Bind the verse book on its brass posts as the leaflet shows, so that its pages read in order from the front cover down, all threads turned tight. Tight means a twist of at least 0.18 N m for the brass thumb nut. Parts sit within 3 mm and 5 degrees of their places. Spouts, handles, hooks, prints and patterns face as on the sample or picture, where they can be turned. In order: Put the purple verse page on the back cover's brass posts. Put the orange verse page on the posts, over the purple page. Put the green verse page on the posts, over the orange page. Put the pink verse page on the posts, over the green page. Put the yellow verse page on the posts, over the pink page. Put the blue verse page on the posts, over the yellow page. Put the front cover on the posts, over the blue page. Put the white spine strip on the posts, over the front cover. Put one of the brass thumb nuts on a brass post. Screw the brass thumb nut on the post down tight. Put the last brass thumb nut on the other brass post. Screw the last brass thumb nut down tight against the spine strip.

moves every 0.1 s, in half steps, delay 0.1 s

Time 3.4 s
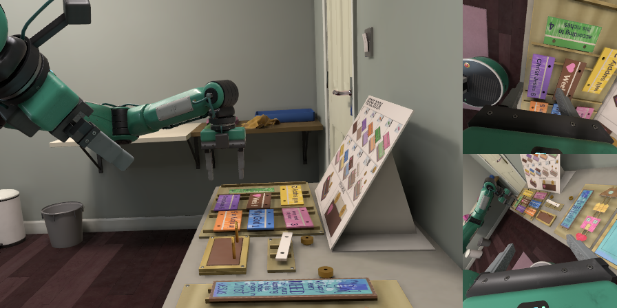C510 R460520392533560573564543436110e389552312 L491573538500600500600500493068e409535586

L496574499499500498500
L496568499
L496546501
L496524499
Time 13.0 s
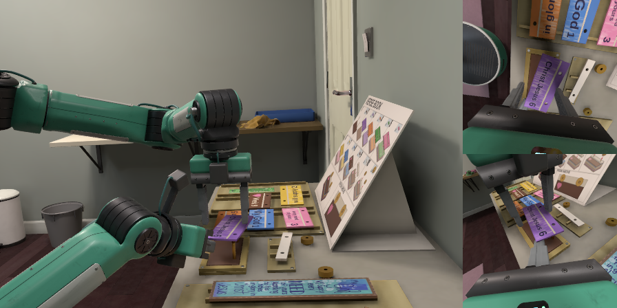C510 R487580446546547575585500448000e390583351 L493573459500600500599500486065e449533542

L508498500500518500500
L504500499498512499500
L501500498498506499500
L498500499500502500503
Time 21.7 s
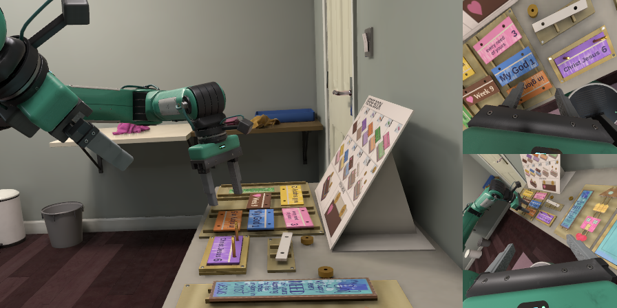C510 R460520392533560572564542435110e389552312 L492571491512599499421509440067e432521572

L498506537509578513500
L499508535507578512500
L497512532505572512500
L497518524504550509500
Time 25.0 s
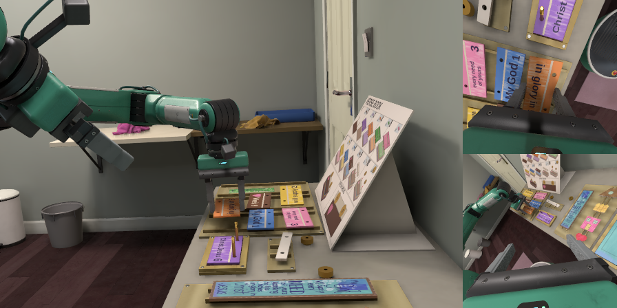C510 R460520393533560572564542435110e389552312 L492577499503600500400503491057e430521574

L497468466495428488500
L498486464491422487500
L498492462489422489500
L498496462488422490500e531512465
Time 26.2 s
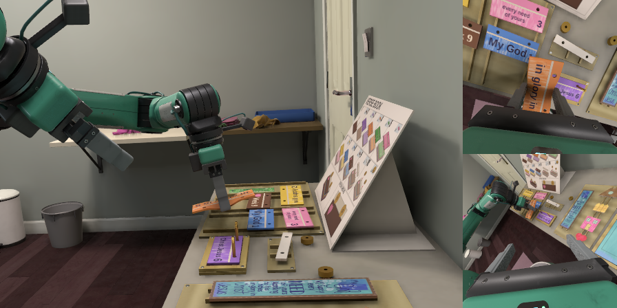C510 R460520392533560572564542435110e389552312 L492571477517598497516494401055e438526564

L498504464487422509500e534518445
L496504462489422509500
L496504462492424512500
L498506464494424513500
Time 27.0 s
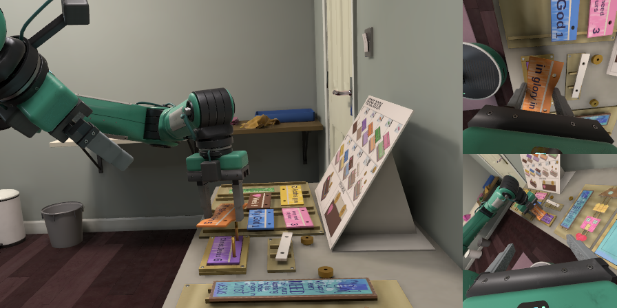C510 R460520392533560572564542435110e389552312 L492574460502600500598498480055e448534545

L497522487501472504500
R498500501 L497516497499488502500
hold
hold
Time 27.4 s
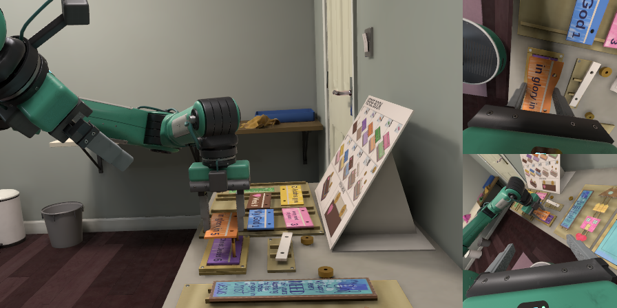C510 R460520392533560572564542435110e389552312 L492577459500600500600500493055e448536543

L498500499
hold
L498502499
L498504499
L498510499
L498516501
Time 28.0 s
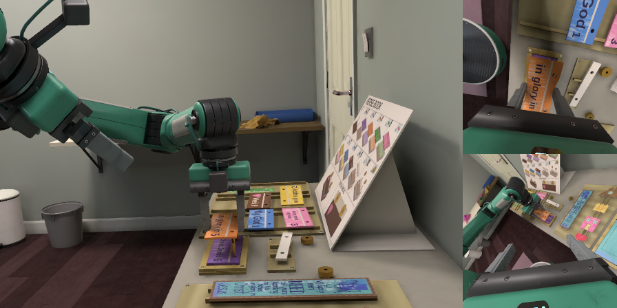C510 R460520392533560572564542435110e389552312 L492578459500600500600500493055e448536542

L498522501
L498528501
L498532499
L498530499
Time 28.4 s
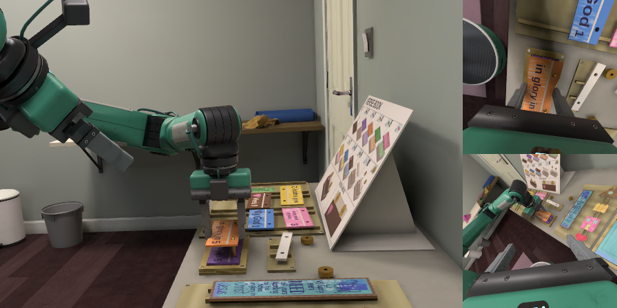C510 R460520392533560572564542435110e389552312 L492583459500600500600500493055e447539543

L498518499
hold
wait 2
L498500501500500500512
hold
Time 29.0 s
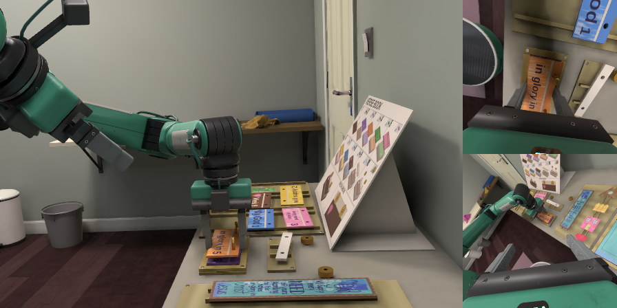C510 R460520392533560572564542436110e389552312 L492586459500600500600500493055e447540543

hold
hold
L498492499
L498478499
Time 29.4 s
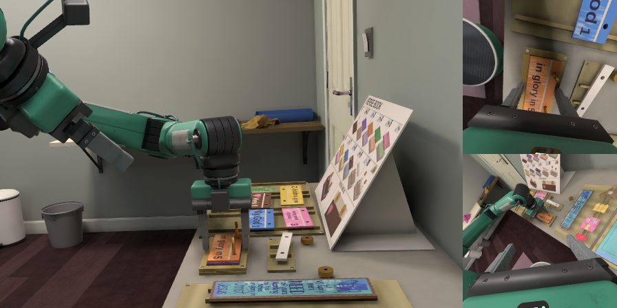C510 R460520392533560572564542435110e389552312 L492586459500600500600500493067e447539543

L498456506499502498500
L498432520499508498500
L501432542500516494500
L506454568499526489500
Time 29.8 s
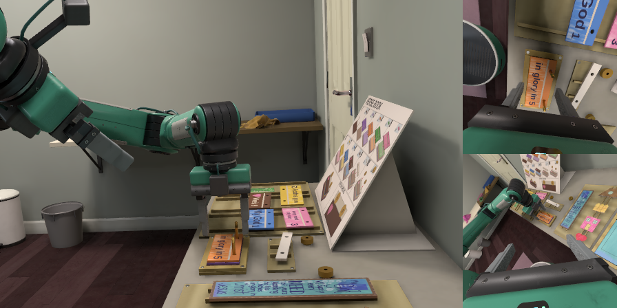C510 R460520392533560573564542436110e389552312 L492575461502600499599498489067e447534547

L507476585499534489500
L510486590501536490500
L511490588503536490500e472482548
L510492590507536491500e474480542
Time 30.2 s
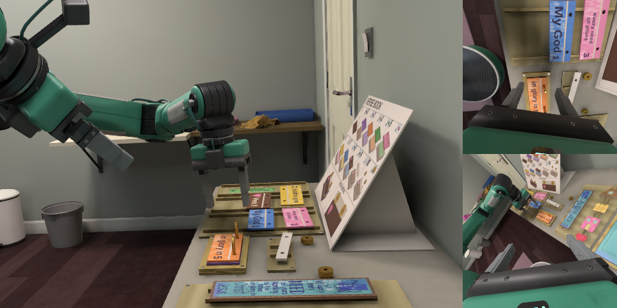C510 R460520393533560572564542436110e389552312 L495570479509600498593491465067e438529562

L510492590506536493500
L511494588507536496500
L511496588509536498500
L511498588509536498500
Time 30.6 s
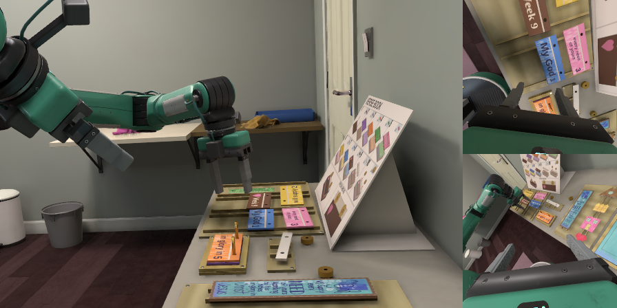C510 R460520392533560572564542435110e389552312 L497568498513599500580489441067e429524574

L509498588506536500500
L509500588506536500500
L511500588508536500500
L511502588508536500500
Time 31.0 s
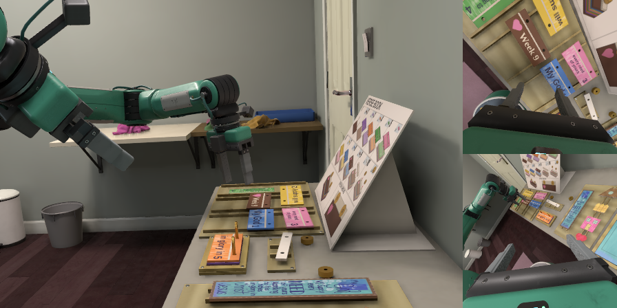C510 R460520393533560572564542435110e389552312 L500568515513599501564492423067e422522581

L509504588508536500500
L509506588508536502500
L509506588507536506500
L509506588504536507500
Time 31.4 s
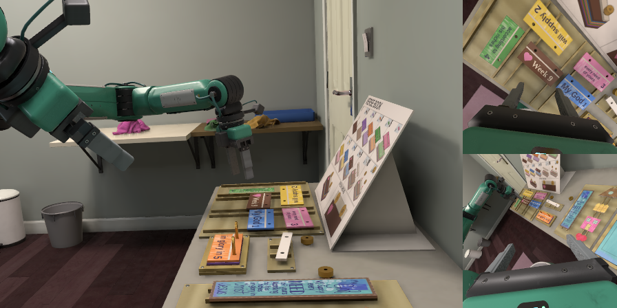C510 R460520393533560572564542435110e389552312 L503569536512599503538498407067e413519587

L511508588502536507500
L509510588502536509500
L509516586501536511500
L508522581499536512500
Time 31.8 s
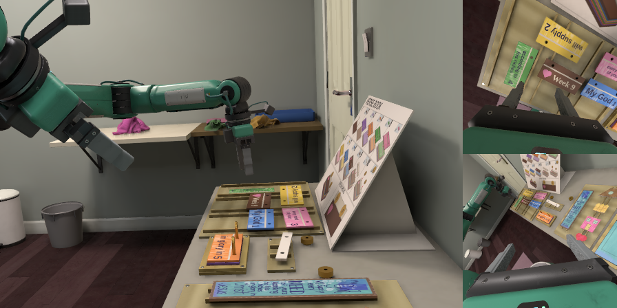C510 R460520393533560572564542435110e389552312 L505570553507600502515501401067e411518589

L505528564497528510500
L500530535498516506500
L499524512
L498512501
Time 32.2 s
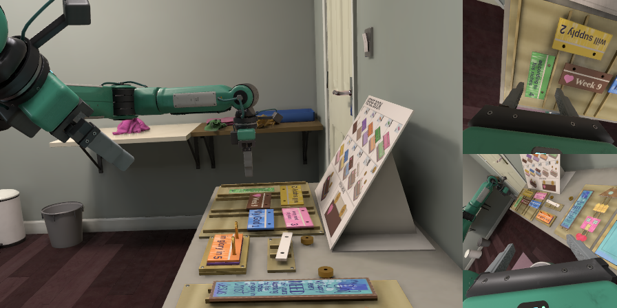C510 R460520393533560572564542435110e389552312 L507577567500600499495499400067e411519588

Le533506478
L498500499501500498500
L498496499
hold
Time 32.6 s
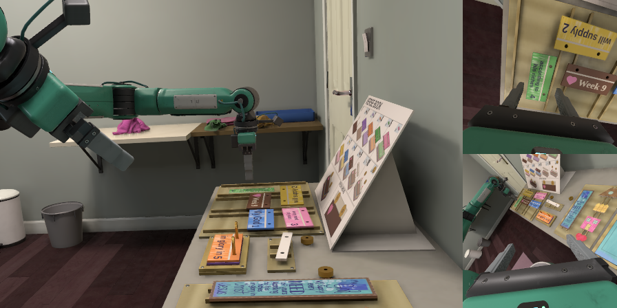C510 R460520393533560572564542435110e389552312 L507578567500600500495500400067e411518588

L496504499500500500490
L498512499
L500522500500502500467
L500536500
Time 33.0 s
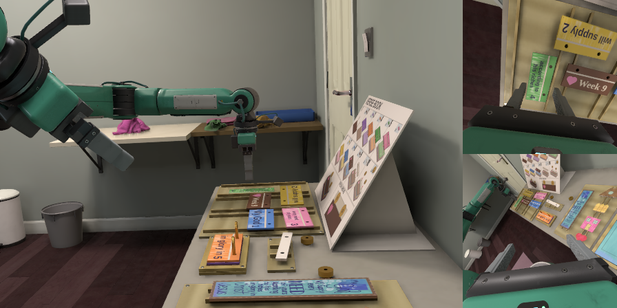C510 R460520393533560572564542435110e389552312 L507579567500600500494500400047e412519588

L500544500500500500493
L500542500
L499530504
L497514512
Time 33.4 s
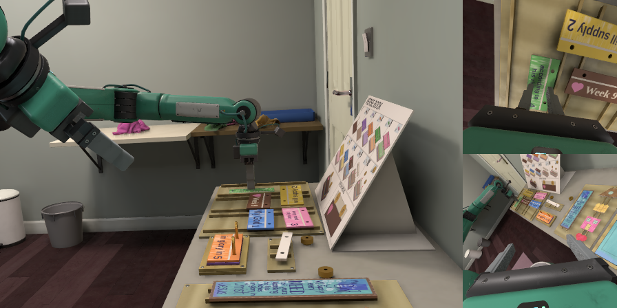C510 R460520393533560572564542435110e389552312 L508587567500600500494500400029e413521587

L497502518
L498502520
L500498516500502500506
L498490508
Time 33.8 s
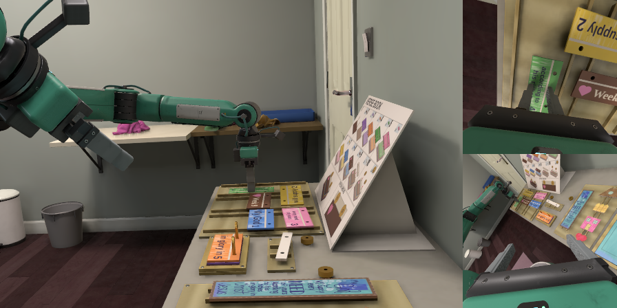C510 R460520392533560572564542435110e389552312 L508588571500600500494500400029e412521587

L498482501501500498529
L496480499
L496484499500500500511
L496490499500500500500
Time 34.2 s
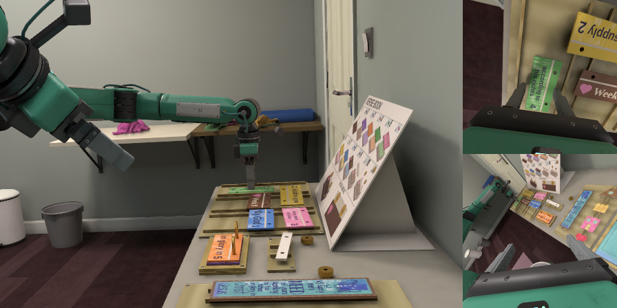C510 R460520393533560572564542435110e389552312 L508585572500600500493500400066e412520588

L498496499
hold
hold
hold
L497500497500500500490
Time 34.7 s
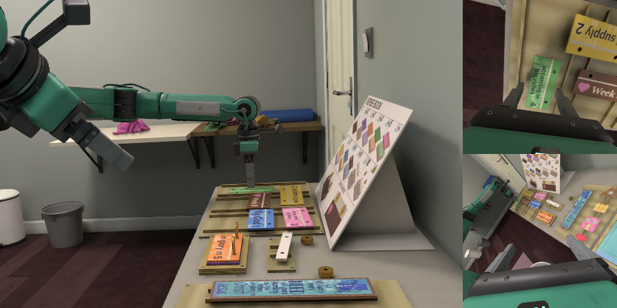C510 R460520393533560572564542435110e389552312 L508584572500600500493500400067e412520588

L495502496500500500467
L495504495500502500500
L495510495500504500485
L495518495
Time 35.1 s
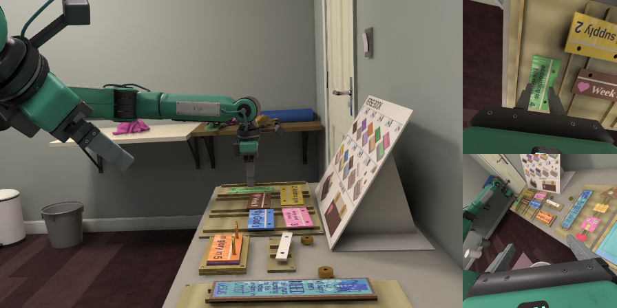C510 R460520393533560572564542435110e389552312 L508585571500600500492500400029e412520588

L495524496
L495516503
L498504508501500498506
L498494506
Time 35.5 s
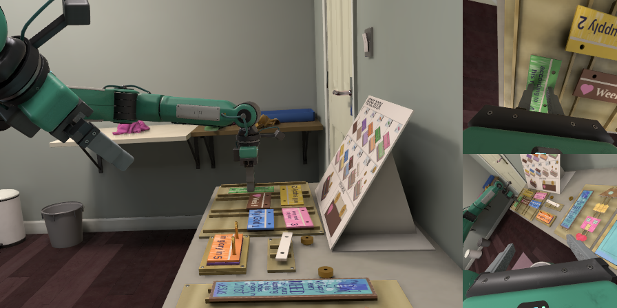C510 R460520393533560572564542435110e389552312 L508588571500600500491500400030e412521587

L498486501500500500523
L496482499
L496482499500500500511
L496488501
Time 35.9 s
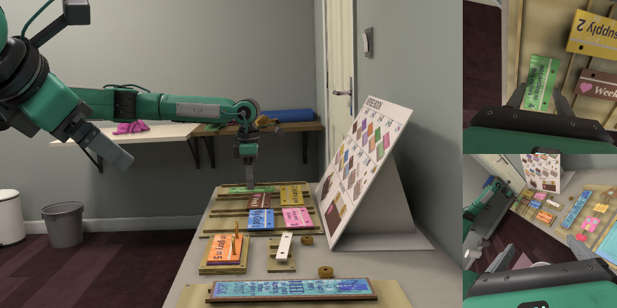C510 R460520393533560572564542435110e389552312 L508586572500600500491500400066e412520588

L498492501
L498496499
hold
hold
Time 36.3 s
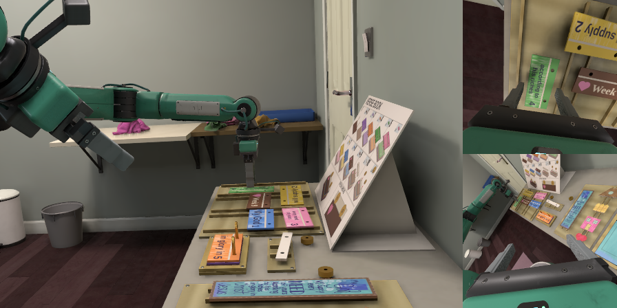C510 R460520393533560572564542435110e389552312 L508584572500600500491500400066e412520588

hold
L496510499501502498500
L496518499
L496522499
L498520499
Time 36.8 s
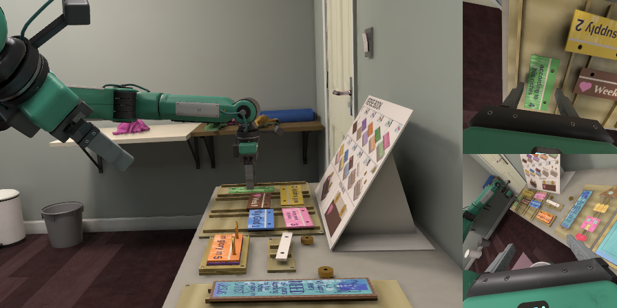C510 R460520393533560572564542435110e389552312 L508587572500600500490500400066e412521588

L498514499
L496508499
hold
hold
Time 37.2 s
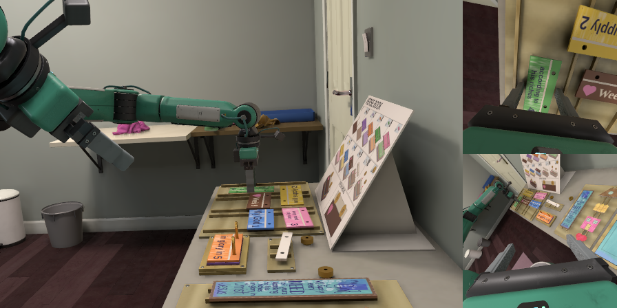C510 R460520393533560572564542435110e389552312 L508589572500600500490500400066e412521587

L498500499500500500490
hold
hold
L496500499
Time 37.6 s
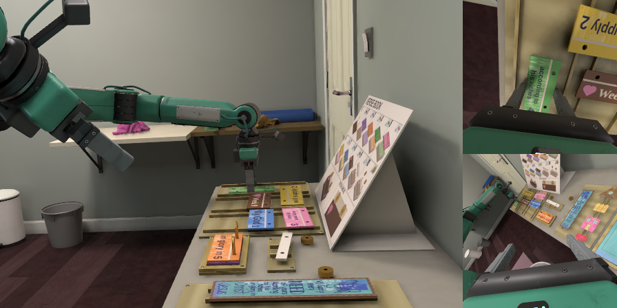C510 R460520393533560572564542435110e389552312 L508589572500600500490500400057e412521587

hold
hold
L496484499
L497464497
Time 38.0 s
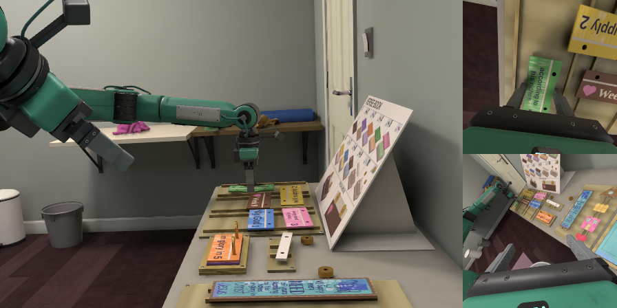C510 R460520393533560572564542435110e389552312 L508589572500600500490500400057e412521587

L494436490501496498500
L492418475501490496500
L489426449502478492500
L486448423503470488500
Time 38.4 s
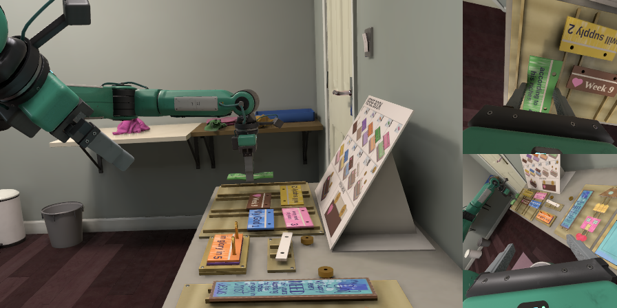C510 R460520393533560572564542435110e389552312 L507577569501600501494501400057e411518589

L486470411501464488500
L484484408499462487500
L485492406497462489500
L485492406496464491500
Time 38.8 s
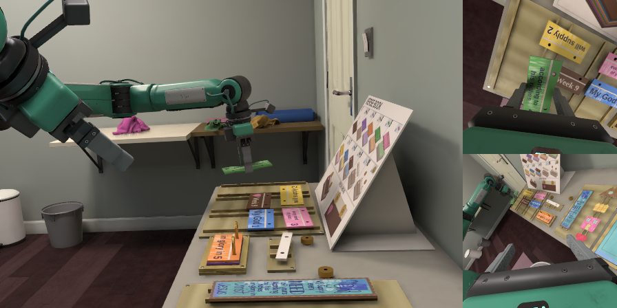C510 R460520392533560572564542435110e389552312 L505569551510599503519502402057e410517589

L485492406493464494500e556516462
L485494406493462496500
L485496406492462498500
L485498406492464500500
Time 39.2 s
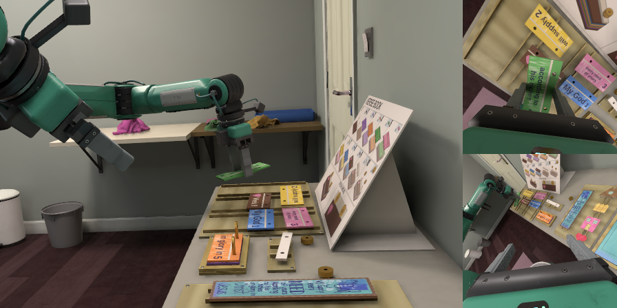C510 R460520393533560572564542435110e389552312 L502568529514599503548496412057e417519584

L485500406492464500500
L485500406492462500500
L482502408492462500500
L484502408492464500500
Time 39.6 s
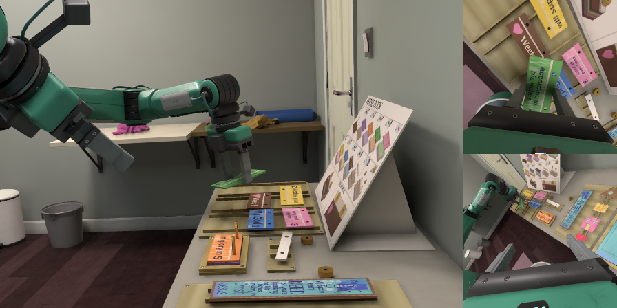C510 R460520393533560572564542435110e389552312 L499568509514599501570491429057e426523577

L485504406491464502500
L485506404491462502500e565522425
L485508406493462504500
L484506408494462507500
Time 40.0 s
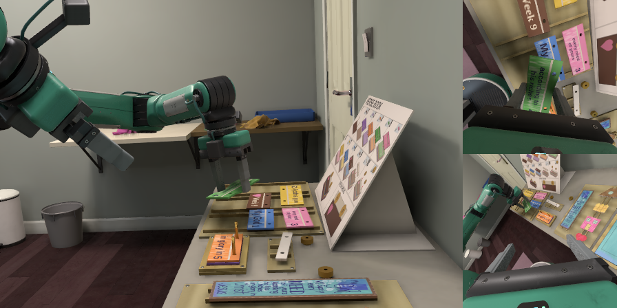C510 R460520392533560572564542435110e389552312 L496569489512599499587489452057e436527566

L482510408495462509500
L483512406497464512500
L484516408499464512500
L486520417499466510500
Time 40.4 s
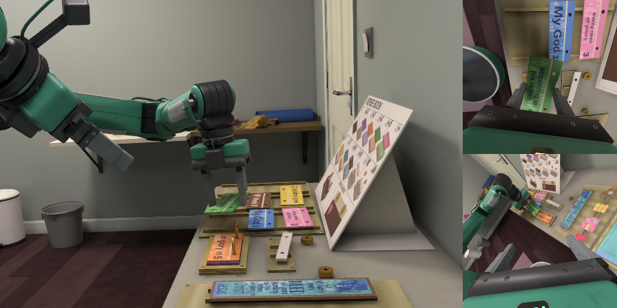C510 R460520392533560572564542435110e389552312 L494570472506600499596494474057e444531554

L489526443500476508500
L494526471501488504500
L496516491
hold
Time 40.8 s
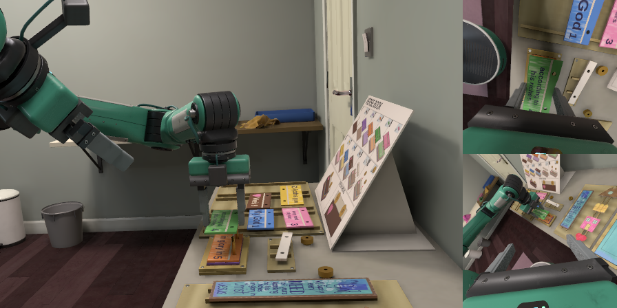C510 R460520392533560572564542436110e389552312 L492575459500600500600500492057e449535543

hold
L498504501
L498506499
L498510499
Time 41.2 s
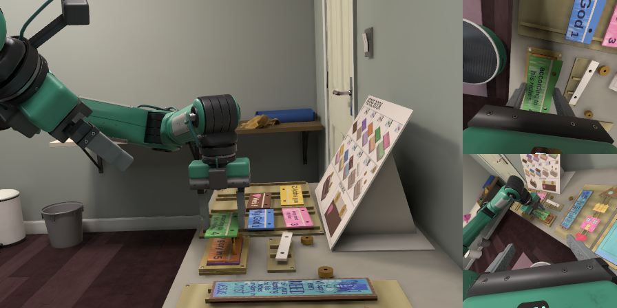C510 R460520392533560572564542435110e389552312 L492576458500600500600500492057e449535542

L498516499
L498524501
L496530501
L498532501
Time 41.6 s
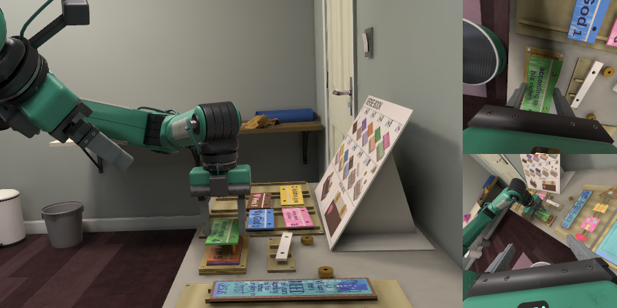C510 R460520392533560572564542435110e389552312 L492581458500600500600500492057e448537542

L498530499
L498518499
hold
L498500501
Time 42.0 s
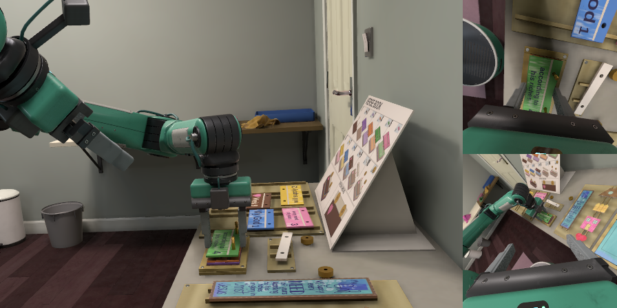C510 R460520392533560572564542435110e389552312 L492585458500600500600500492057e447539542

hold
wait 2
L498500499500500500510
hold
hold
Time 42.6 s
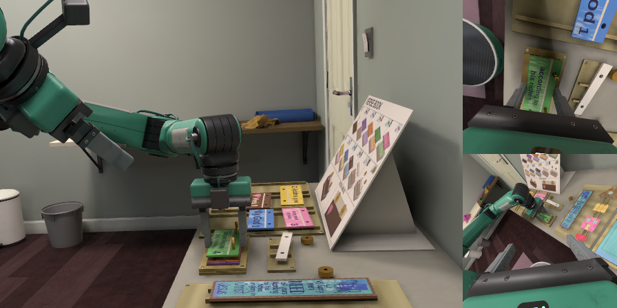C510 R460520392533560572564542435110e389552312 L492585458500600500600500492067e447539543

hold
L496492499
L496480499
L501458504499500498500
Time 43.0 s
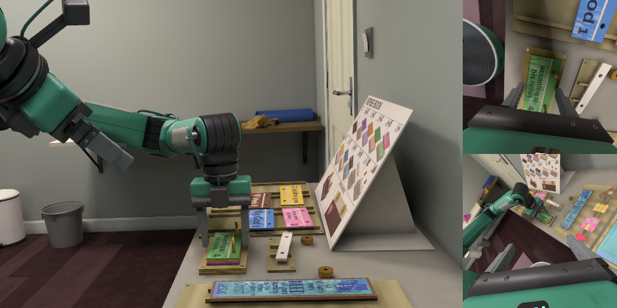C510 R460520392533560572564542435110e389552312 L492583458500600500600500492067e448538542

L508436515498498493500
L526436532496498484500
L549456553493498473500
L564478570494498471500
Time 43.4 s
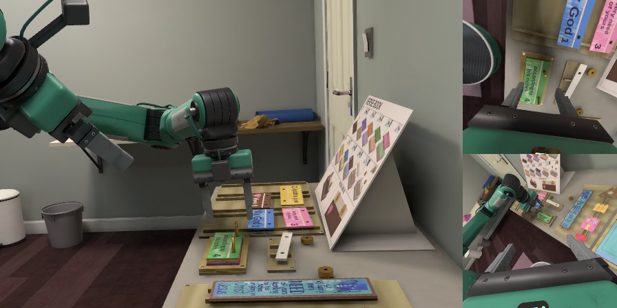C510 R460520392533560573564542436110e389552312 L498571465512599497599488493067e446533549

L568488575497496474500
L568494575499496483500
L569498573502496492500
L569504573503498505500
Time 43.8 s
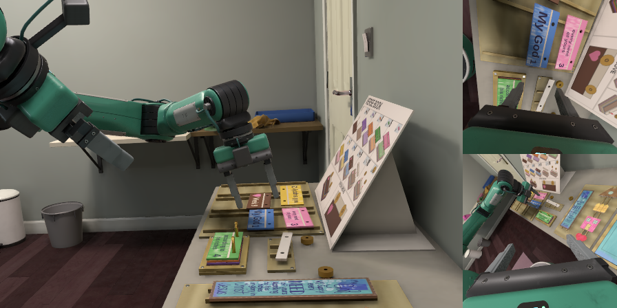C510 R460520392533560572564542435110e389552312 L513570481524597497597476496067e441531557

L569506573504498516500
L564510570504496524500
L559516564504496530500
L544522550503498528500
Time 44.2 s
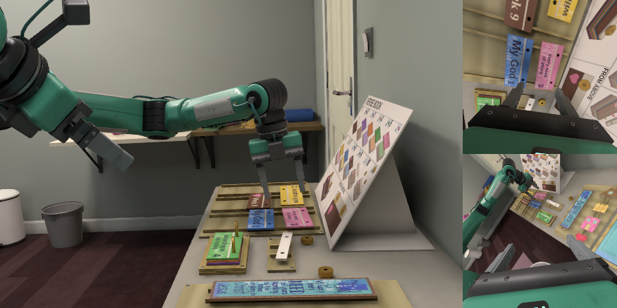C510 R460520392533560572564542435110e389552312 L527572494511599499599489498067e444529555

L522526527501500517500
L506522510
hold
hold
